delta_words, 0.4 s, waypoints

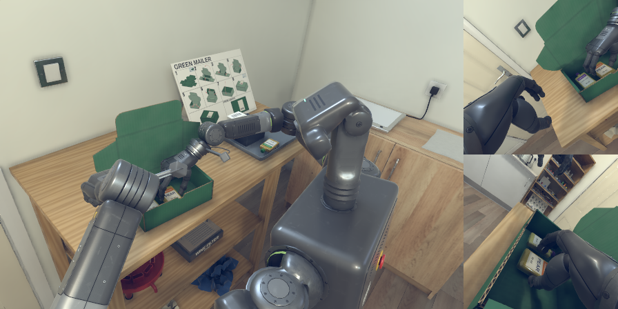R -127 641 705, -23 95 -19, -72 -30 -63, 58, tips 15 8 124, 24 81 125, 6 81 125, -10 41 58, -22 42 52. L -207 489 480, -14 98 16, 61 21 -76, 42, tips 15 -19 125, 23 -75 125, 6 -75 125, -10 -40 66, -22 -39 60. Base. Camera 1531, 5 56 82, 100 -9 0

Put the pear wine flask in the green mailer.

R left 10 up 1 near 9 tipaway 0 close 3t500503500i500500500m500500500r500500500l500499501 L left 1 down 1t500499500m500500500r500500500l500500500 B500500500
